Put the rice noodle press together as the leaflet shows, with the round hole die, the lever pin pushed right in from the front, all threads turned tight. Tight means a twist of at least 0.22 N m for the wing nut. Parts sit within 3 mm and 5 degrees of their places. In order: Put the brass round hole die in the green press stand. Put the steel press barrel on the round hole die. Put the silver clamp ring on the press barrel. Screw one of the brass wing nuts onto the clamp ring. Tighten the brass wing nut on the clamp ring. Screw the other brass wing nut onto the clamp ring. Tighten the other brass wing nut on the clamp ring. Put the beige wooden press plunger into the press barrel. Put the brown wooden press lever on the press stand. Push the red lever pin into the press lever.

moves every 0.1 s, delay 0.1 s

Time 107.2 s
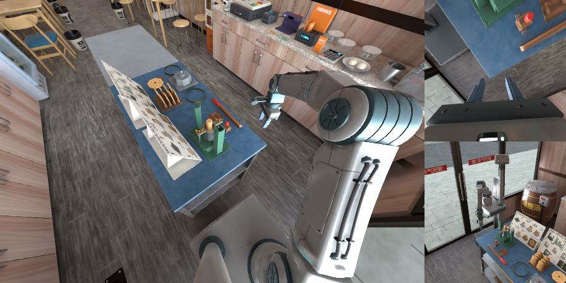C559 R569648367500600500484500599046e564547289 E556559

hold
R500500500
hold
hold
B502500500
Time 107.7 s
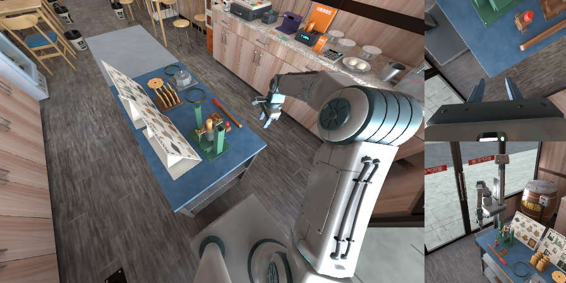C559 R569648367500600500485500599046e564547289 E556559

B506500502
B513500504
B520500507
B527500509
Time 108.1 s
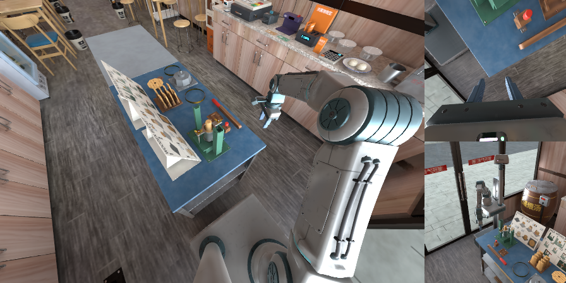C559 R569648367500600500485500599046e564547289 E556559

B534500511
B541501513
B547501515
B552501517
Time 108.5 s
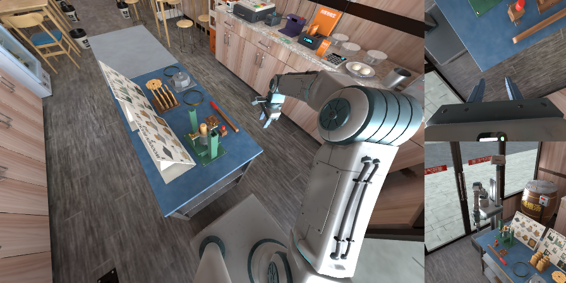C559 R569648367500600500485500599046e563547288 E556559

B557501517
B562501520
R499500500 B566501521
B570501522
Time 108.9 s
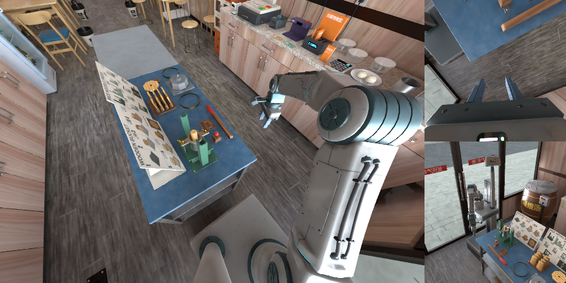C559 R569648367500600500485500599046e562547287 E556559

B573502524
B575502525
B577502525
B578502523
